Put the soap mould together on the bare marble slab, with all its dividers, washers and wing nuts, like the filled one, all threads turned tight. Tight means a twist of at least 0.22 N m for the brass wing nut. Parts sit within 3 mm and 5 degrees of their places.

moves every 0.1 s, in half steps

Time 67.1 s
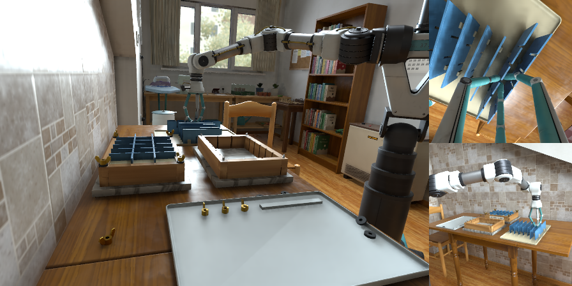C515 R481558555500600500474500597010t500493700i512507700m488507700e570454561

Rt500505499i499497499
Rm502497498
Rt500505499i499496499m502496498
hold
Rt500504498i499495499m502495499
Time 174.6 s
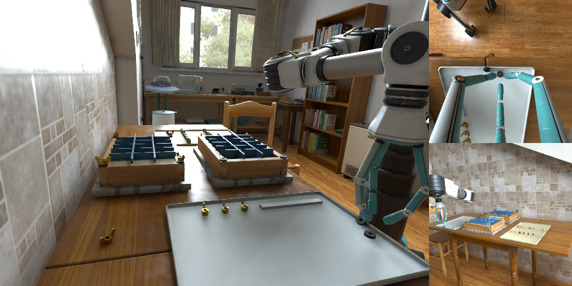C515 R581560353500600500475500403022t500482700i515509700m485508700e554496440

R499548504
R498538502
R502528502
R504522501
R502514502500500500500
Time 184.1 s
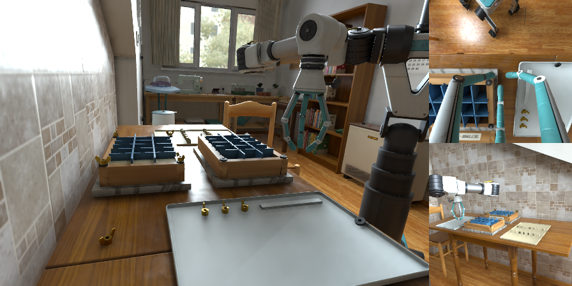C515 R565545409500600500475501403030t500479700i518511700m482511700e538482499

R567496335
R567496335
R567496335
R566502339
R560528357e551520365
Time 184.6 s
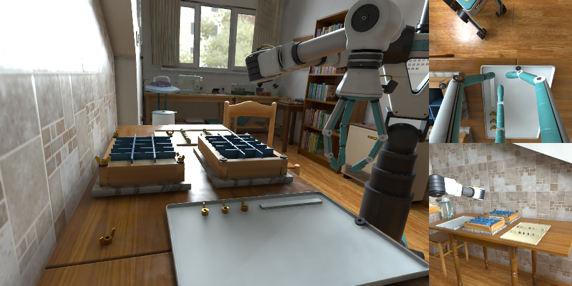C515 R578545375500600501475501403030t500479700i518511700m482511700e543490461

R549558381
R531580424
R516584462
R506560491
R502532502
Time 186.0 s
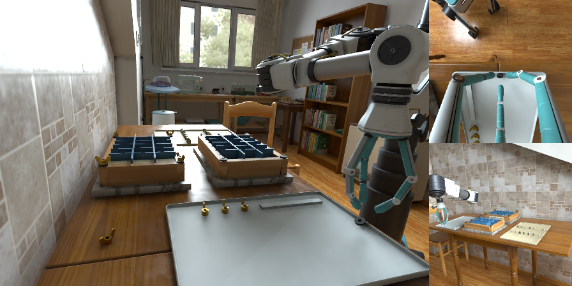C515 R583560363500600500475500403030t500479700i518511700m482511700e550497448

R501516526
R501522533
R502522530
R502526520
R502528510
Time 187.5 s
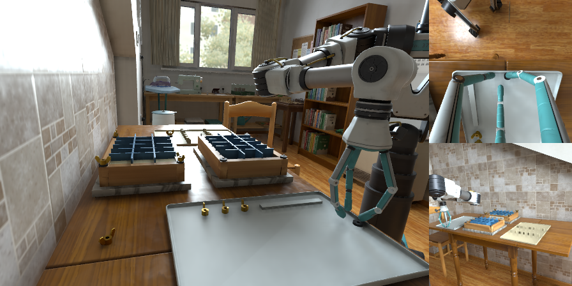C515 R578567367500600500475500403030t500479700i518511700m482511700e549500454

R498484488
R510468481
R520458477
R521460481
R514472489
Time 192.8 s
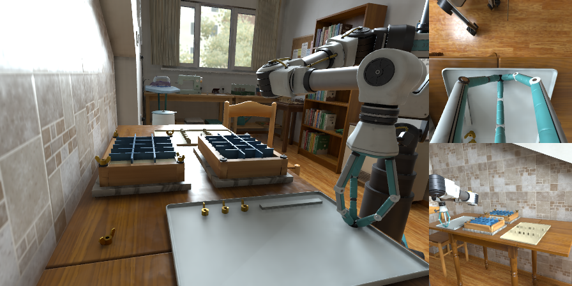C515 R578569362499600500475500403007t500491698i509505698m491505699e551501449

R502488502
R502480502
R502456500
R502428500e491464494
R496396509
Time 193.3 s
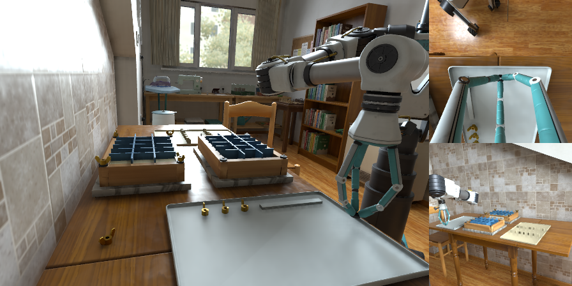C515 R578563362499600500475500403007t500491699i509505698m491505699e550498449

R483372526
R459382558
R432418592
R411458621
R398482636
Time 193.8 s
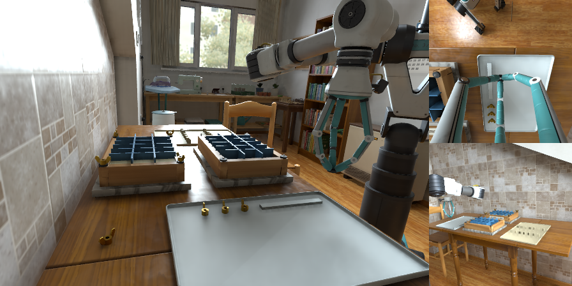C515 R566544377499600500475499403007t500491699i509505698m491505699e543489461

R397492640
R395496641e472466657
R397496640
R395496641
R397498640
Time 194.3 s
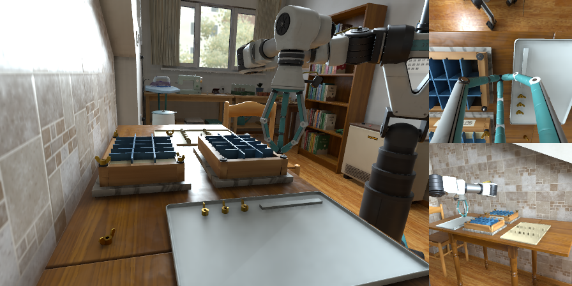C515 R547544403499600500475500403007t500491699i509505698m491505699e537483494

R395496641
R395496641502500500500
R395494641
R394494639
R394496639
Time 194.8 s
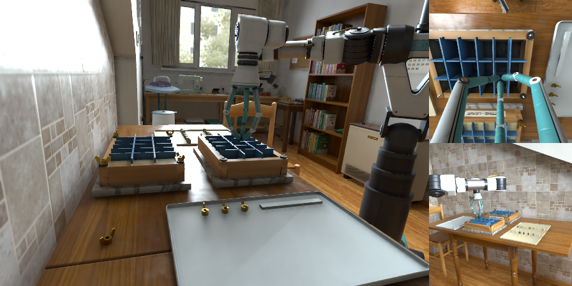C515 R523543434500600500475500403007t500491699i509505698m491505699e542472522

R395496641
R395496641
R397494640
R398496638e535466558
R406502626e528478543
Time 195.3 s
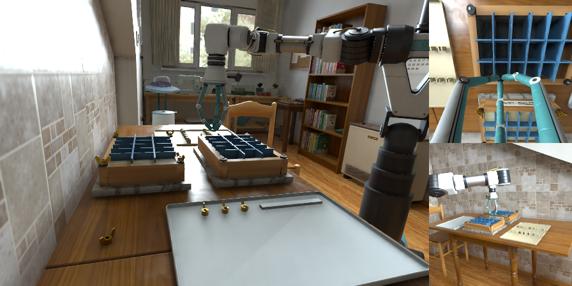C515 R504543460500600500475500403007t500491699i509505698m491505699e551462539

R422510604500500502500
R446516575
R472514543
hold
R499502504
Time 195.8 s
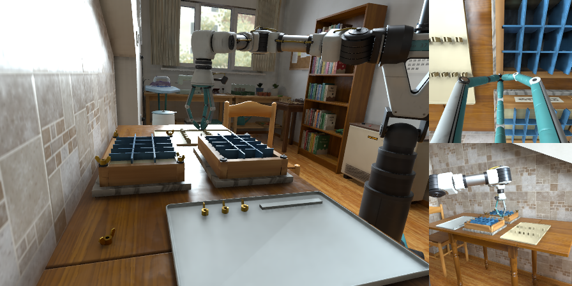C515 R493546475500600500475500403007t500491699i509505698m491505699e554460544

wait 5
R504498499
hold
R504496499
R504496499
hold
hold
hold
R505506503
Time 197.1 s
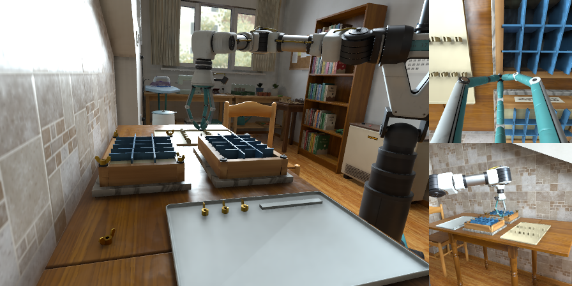C515 R493546475499600501475500403007t500491699i509505698m491505699e554460544

R505516505
R505518505
R503514504
R503510504
R502510502
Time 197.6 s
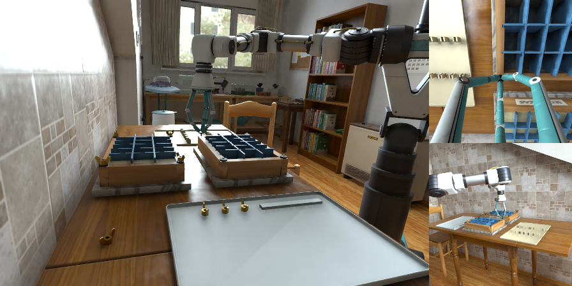C515 R493549475499600501475500403007t500491699i509505698m491505699e554460544

hold
hold
hold
hold
R504502501t500503499i495497498m505498498
R502506500t500497500i500501500m500501500
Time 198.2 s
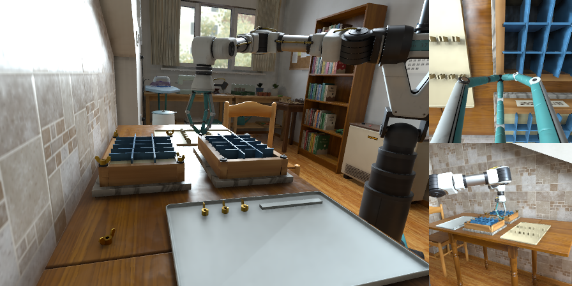C515 R493551475499600501475500403007t500491699i509505698m491505699e553460543

R502506502t500492501i506504501m494504501
R502502500t500490501i508505501m492505501
hold
hold
R502488500t500499500
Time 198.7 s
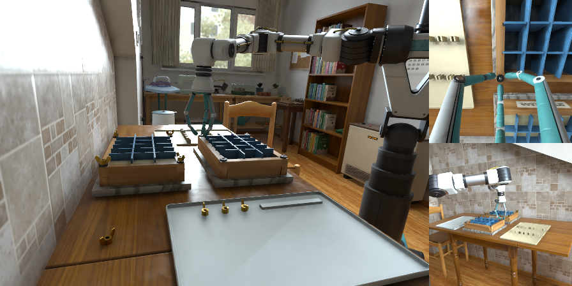C515 R493552475499600501475500403026t500481700i517510699m483510700e553460543

R502478500
R502464502
R504458501
R504466501
hold
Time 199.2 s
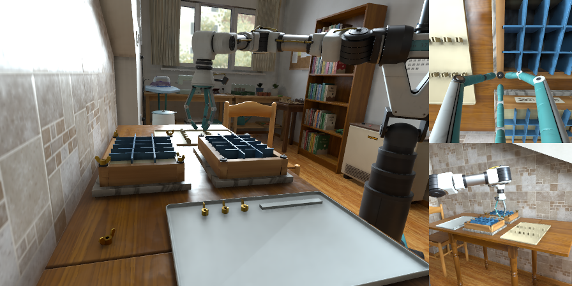C515 R493546475499600500475500403026t500480700i517510699m483510700e554459544

hold
hold
hold
R512492469
R521490434
R536490388500502500500
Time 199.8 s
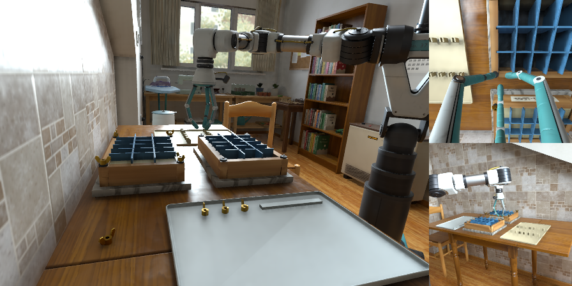C515 R494545469499600501475500403026t500480700i517510699m483510700e553460542

R546492358
R554496337500504500500
R553496327
R555496325498504500500
R555496325498504500500e459558366
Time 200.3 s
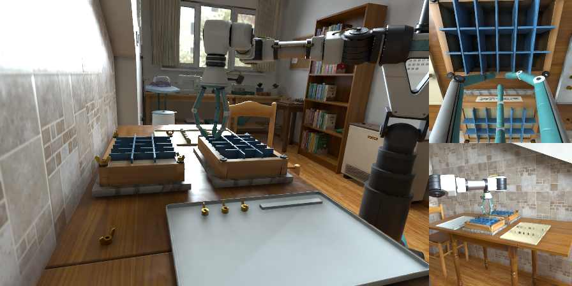C515 R503545440500600501473501404026t500480700i517510699m483510700e543472523

R557496324498504500500e468554360
R557496324500504500500e476548348
R557496324500504500500e485542342
R557496324500504500500
R557496324498504500500
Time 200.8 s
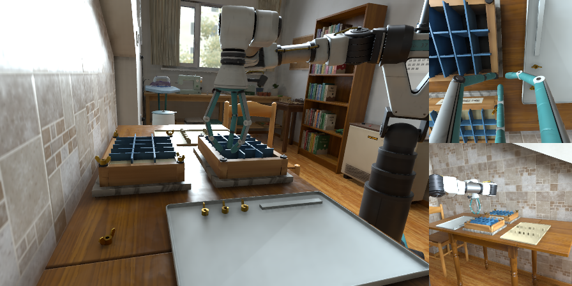C515 R513545404500600501470501405026t500480700i517510699m483510700e537482492

R556500329
R551526344
R542556370498502502500
R529580416
R516584458
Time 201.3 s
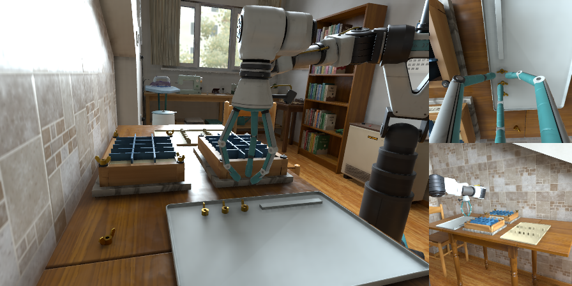C515 R522554373500600501468501405026t500480700i517510699m483510700e542488463

R506560489
hold
R502508502498500500500
hold
hold
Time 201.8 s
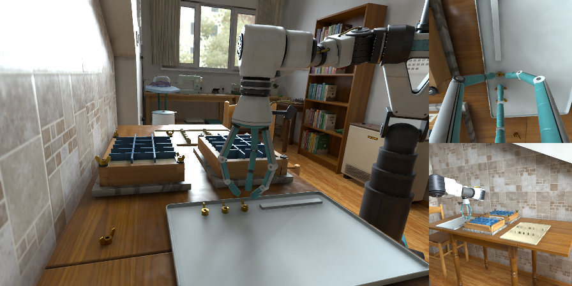C515 R522560372500600500468500405026t500480700i517510699m483510700e543492462

hold
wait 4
R503512504500508500500
R503526505502516500500
R503536505502516500500e504510497
R502536502
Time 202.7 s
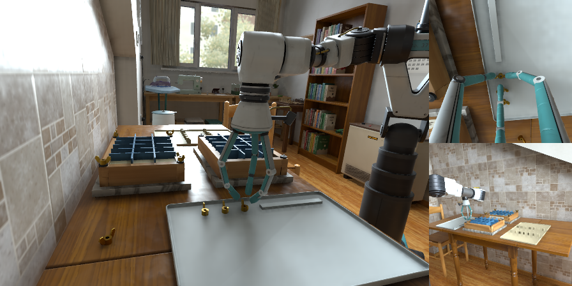C515 R522563373500600500462501407026t500480700i517510699m483510700e543493463

R502532502
R502526502
R502518502
hold
hold
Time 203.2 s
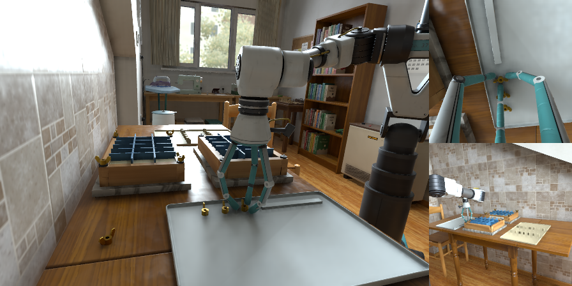C515 R522569373500600500461501408026t500480700i517510699m483510700e544494462

hold
R502498502
hold
Rt500505500i496497500m504497500
hold
Rt500505500i496498500m504497500
Rt500505500i496498500m505498500
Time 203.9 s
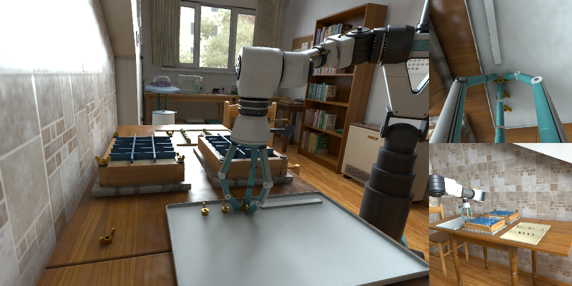C515 R522569373500600500461501408017t500485700i513507699m487507700e544495462

Rt500505500i496498500m505498500
Rt500505500i496498500m505498500
Rt500501500i495497500m500500499
Rt500503499i496498498m505497498
Rt500507497i491495496m511494496
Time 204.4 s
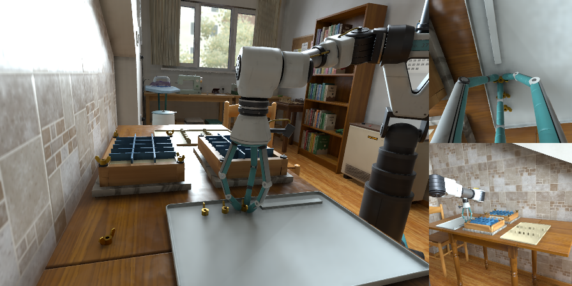C515 R522569373500600500461501408012t500489700i511506700m488506700e544495462

Rt500508497i491495496m512494496
hold
Rt500506498i490496496
hold
Rm510495496
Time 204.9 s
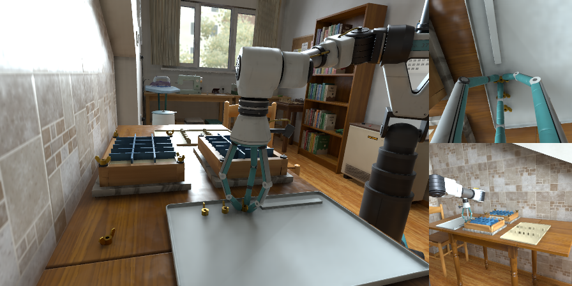C515 R522569373500600500461501408010t500490699i511506699m489506700e544495462

hold
hold
R502492502
R502488502
R502480500
R504470499
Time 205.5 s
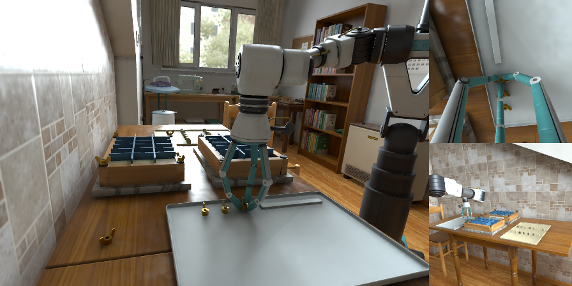C515 R522567373500600500461501408010t500490699i511506699m489506700e544494463

R504444499500492502500
R503414504500482500500
R498384519500460500500
R490372541500438500500
R477398583500418500500
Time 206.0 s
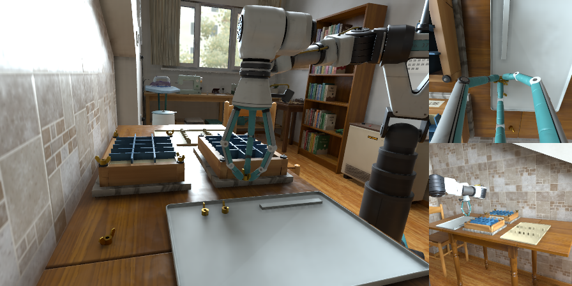C515 R521549376500600500483500401010t500490699i511506699m489506700e541488465

R466436622500406500500e471460613
R458472652502396500500
R457488662502388500500
R455496665502382498500
R455496663502378498500
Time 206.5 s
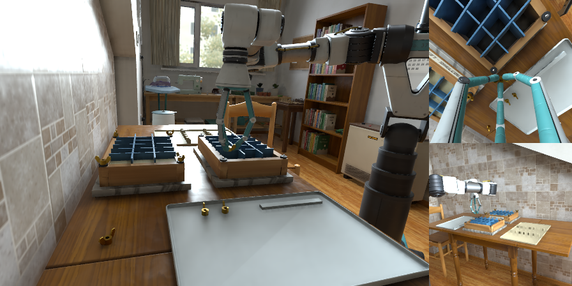C515 R513544406500600500555500417010t500490699i511506699m490506700e537481492

R455496663500376498500
R457496662500376500500
R457496662500378500500
R455494663502380500500
R455496663502384500500
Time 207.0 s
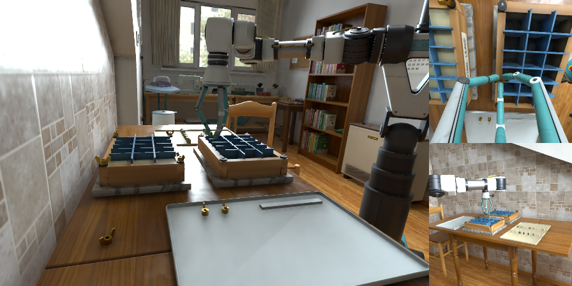C515 R503544439500600500599500487010t500490699i511506699m490506700e542472521

R455496663502390500500
R457496662500400500500
R457498656500410500500e550458590
R465506632500430500500e541470567
R472518602500450500500e530478545
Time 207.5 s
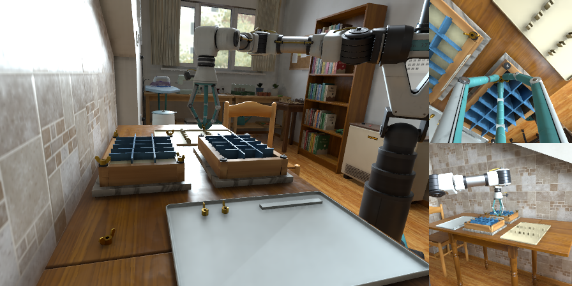C515 R495544468500600500589500545010t500490699i511506699m490506700e552462541

R485520563502470500500i490497496e515490521
R494514532
R500506510
hold
hold
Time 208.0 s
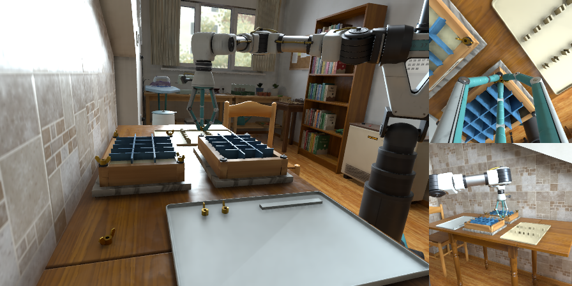C515 R493547476501600501582499557010t500490699i511506699m489506700e554461544

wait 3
R502496500498500500500
R502496498
hold
Ri490496497m511496496
hold
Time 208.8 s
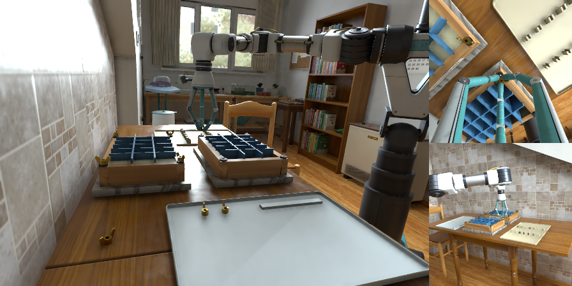C515 R493547475500600500582500557010t500490699i511506699m490506700e554461544

hold
R502504500
R500510498
R500514498
R500512500
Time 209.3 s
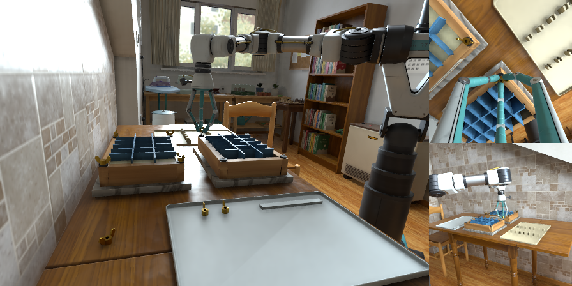C515 R492549475500600500582500557010t500491699i511506699m490507700e554461544

R502508502
R502506502500508502500
R504502501500546502500
R505500503500592500500
R505498503500628500500
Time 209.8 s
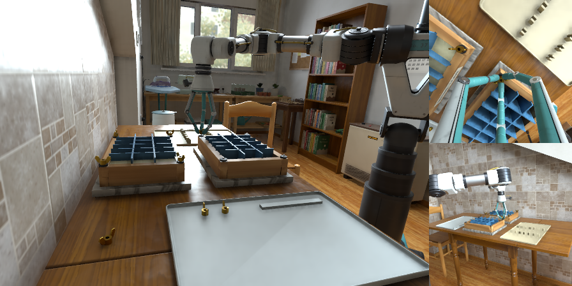C515 R492551475500600500595500531010t500490699i512504699m491508699e553461544

R505498503500644500500t500505498i488499496m510493496
R505498503500648500500i488501497m509492496
R505498503498648500500
R504498501498648500500
R506498501498650500500e500508502
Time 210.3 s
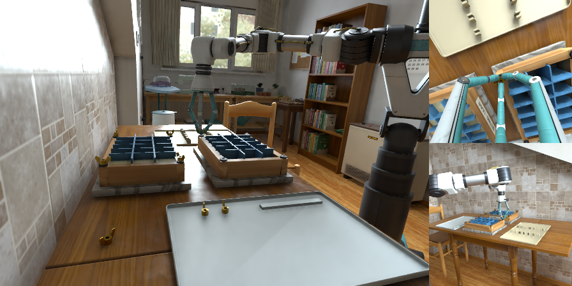C515 R493551476500600499575500434010t500490699i511503699m490507700e554460544

R506498501500650500500t500505499i489502497m509491496
R506496499500642500500
R504494499500604500500
R504490499
hold
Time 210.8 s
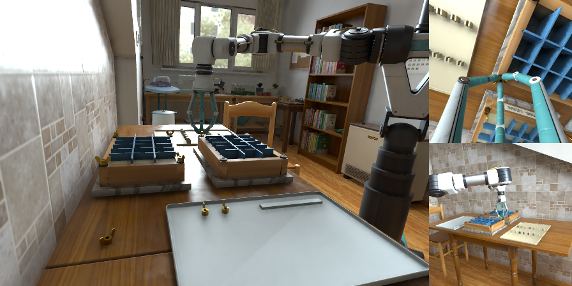C515 R493550476499600500509500400010t500490699i510504699m489506700e554461544

hold
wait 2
R502494502t500503499i495501499m505496498
R504496501t500501500i500500499m500500501
Rt500499500i501500500m499500500
R506496499498500500500t500498500i501501500m499501500
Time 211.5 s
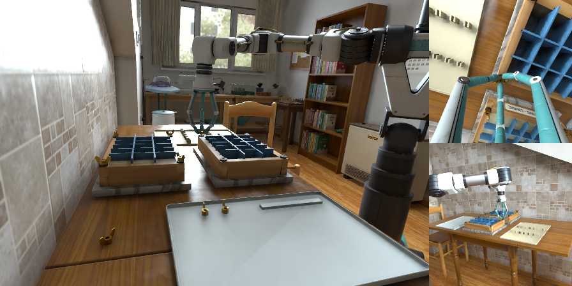C515 R493550476499600500508500400013t500488700i512505699m487507701e554460545

R516490486491498498500t500497500i502502500m498501499
R527484474483494497500t500497500i502502500m498501499
R534484468485490497500t500491499i508506500m493504499
R532488469489488498500t500486499i512509500m490506500
R524496468496486499500t500486499i510507500
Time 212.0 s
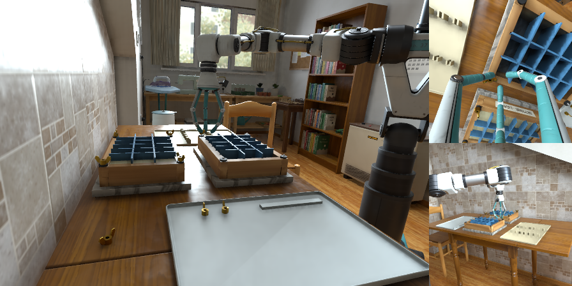C515 R498548470501600492514492401037t500474699i522512699m479512700e556459547

R511498467498488500500t500494500i505504500
R499498467500488500500
R489498470500488500500m499501500
R479498478500488500500
R472498485500488500500t500502500
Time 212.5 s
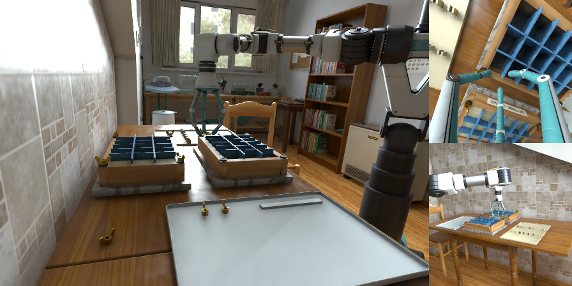C515 R497548465502600492521492403045t500470699i524514699m476514700e553462543

R469496498500488500500t500503500
R469496509500488502500t500503500
R471496518498486502500t500504500
R480498529500486502500t500501500
R494498538500486500500t500498501
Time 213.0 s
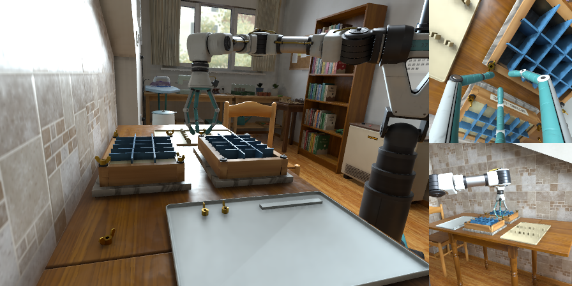C515 R491548467502600492530492405040t500477699i524514699m476514700e551463540

R505498542500488500500t500496501
R517498539500488500500t500494501
R529498533500488500500t500493501
R538498523500488500500t500493501
R543498511500488500500
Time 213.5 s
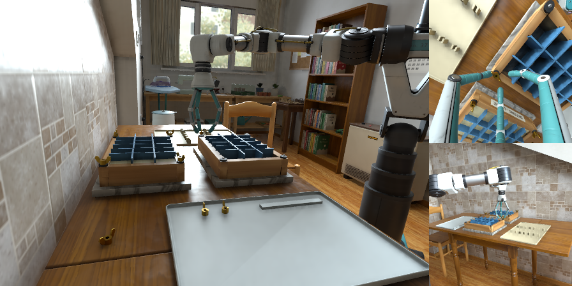C515 R494549473503600492539491408044t500470700i524514699m476514700e555460545

R543498499500488500500
R540498485500488500500
R532496475500488500500t500501499
R522496469500488500500t500503499
R511496465500488500500t500505499
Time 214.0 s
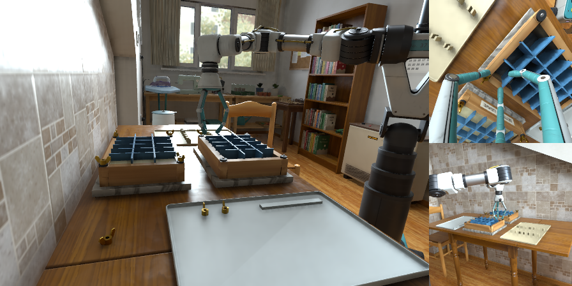C515 R500549470503600492546492412047t500466700i524514699m476514700e556459546

R499498465500488500500t500507499
R488498470500488500500t500508499
R477496476500488500500t500508499
R471496488500488500500t500507499
R467496499500488500500
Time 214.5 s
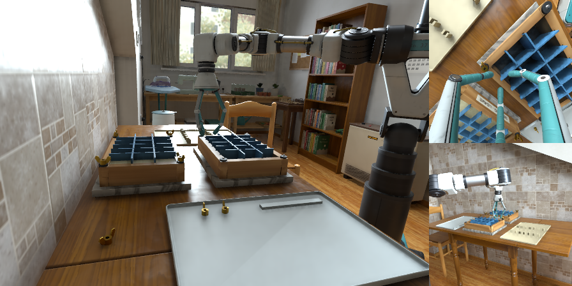C515 R497549465505600493553492416040t500476699i524514699m476514700e552462542

R468498513500488500500
R473496526498488500500t500498500
R485496536500488502500t500496501
R496496540500488502500t500494501
R509496541500488502500t500492501
